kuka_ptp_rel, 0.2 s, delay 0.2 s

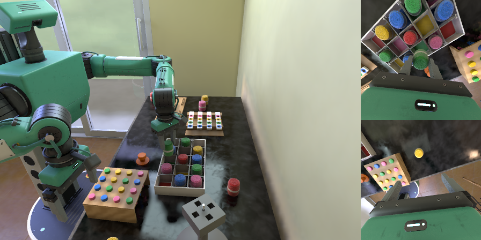R joints 114 72 -101 109 101 -98 38, 509 -415 241, 0 0 -100, 0 -100 0, 110. L joints 89 14 -89 86 88 -91 37, 600 -18 127, 0 0 -100, -57 -82 -1, 42. Torso joints 480. Base. Camera 873 -715 684, -25 82 -51, 96 28 -4

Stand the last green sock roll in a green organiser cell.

R: PTP_REL {A1 -0.10, A2 0.07, A3 -0.06, A4 0.11, A5 -0.10, A6 0.15, A7 0.02}
L: PTP_REL {A1 -1.94, A2 -0.11, A3 -1.72, A4 -0.31, A5 -1.73, A6 2.33, A7 -0.05}
L: GRIP(37.7)
SET_torso({t1 1.5})
